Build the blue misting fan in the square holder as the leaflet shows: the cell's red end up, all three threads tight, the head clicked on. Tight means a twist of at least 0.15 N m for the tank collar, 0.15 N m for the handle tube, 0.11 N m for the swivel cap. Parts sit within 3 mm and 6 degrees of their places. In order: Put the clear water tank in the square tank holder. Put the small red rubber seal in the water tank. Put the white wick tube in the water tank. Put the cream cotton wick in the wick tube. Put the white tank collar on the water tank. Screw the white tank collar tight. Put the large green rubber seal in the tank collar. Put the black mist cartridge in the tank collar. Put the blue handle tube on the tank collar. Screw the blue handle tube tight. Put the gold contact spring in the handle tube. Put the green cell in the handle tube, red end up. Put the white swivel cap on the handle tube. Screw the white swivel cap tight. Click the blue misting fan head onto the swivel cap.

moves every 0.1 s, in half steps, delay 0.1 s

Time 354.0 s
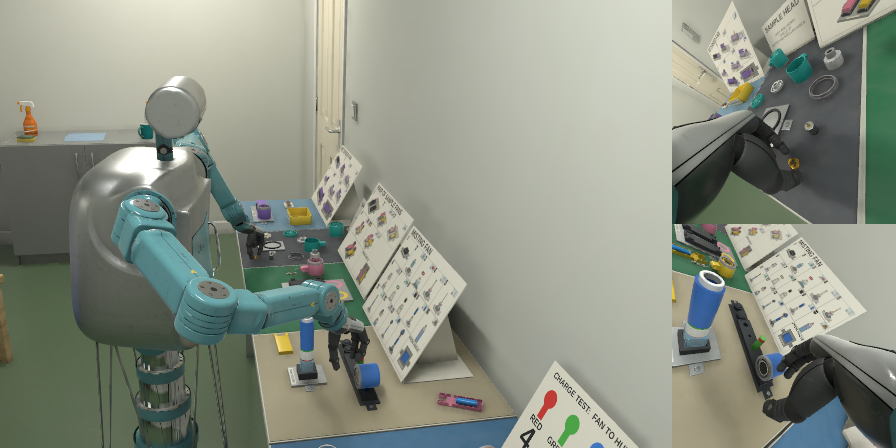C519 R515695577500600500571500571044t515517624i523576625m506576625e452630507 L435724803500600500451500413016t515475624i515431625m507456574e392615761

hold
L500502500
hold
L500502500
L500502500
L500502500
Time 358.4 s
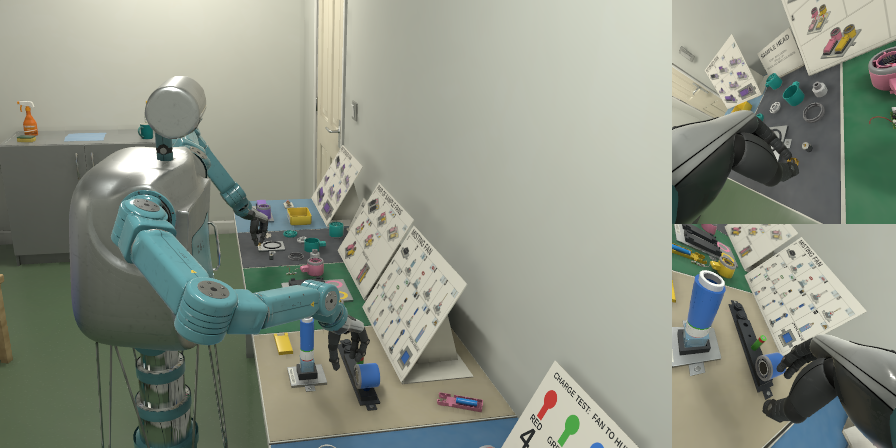C519 R515695577500600500571500571044t515517624i523576625m506576625e452630507 L442706791500600500439500421001t515464624i516441625m507456570e385601758

L558474407500522500500
L559484404499522498500
L558490402499520498500
L561496403500520500500
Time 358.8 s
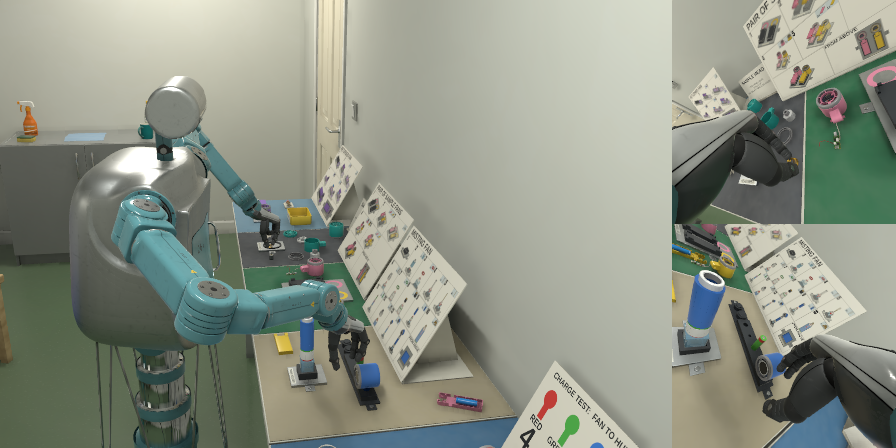C519 R515695577500600500571500571044t515517624i523576625m506576625e452630507 L454702770501600500427500431001t515464624i516441625m507456570e387600759

L561498403498522501500
L560502401498522501500
L558504402500520500500
L558502402499520498500
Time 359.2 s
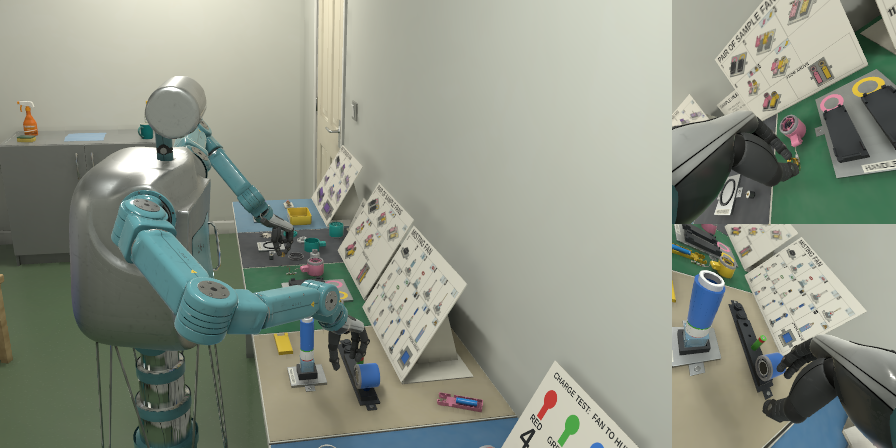C519 R515695577500600500571500571044t515517624i523576625m506576625e452630507 L467702750500600500418500443001t515464624i516441625m507456570e396607761

L555500401499522498500
L552500398500522500500
L548498396500522500500
L547496397500520500500
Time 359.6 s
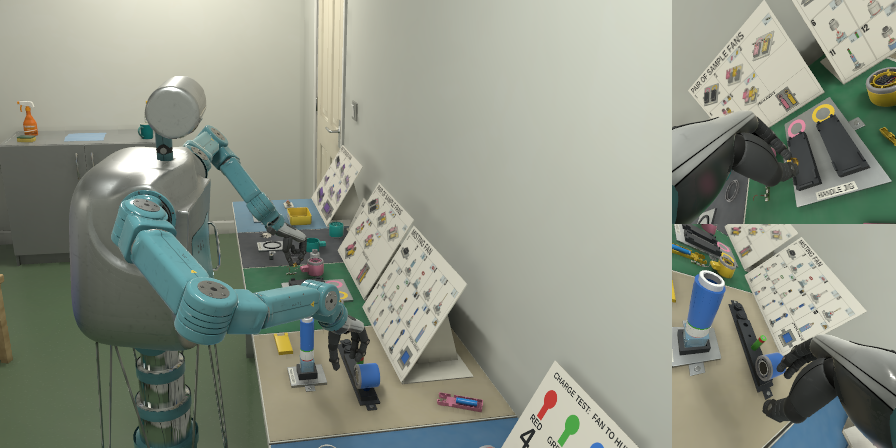C519 R515695577500600500571500571044t515517624i523576625m506576625e452630507 L478702729500600500410500457001t515464624i516441625m507456570e410617762

L544492396500520500500
L540490393500522500500
L535488391500522500500
L533486392499520498500
